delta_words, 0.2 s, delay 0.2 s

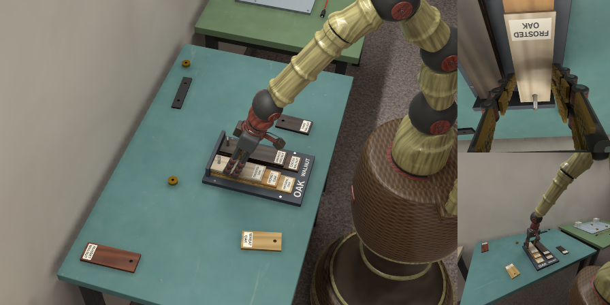R 5 1423 1189, -31 95 10, -31 0 -95, 56. Base. Camera 1487, -1 76 65, 100 1 0

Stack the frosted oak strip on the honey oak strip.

R down 3 tipaway 1 open 14 B500500500
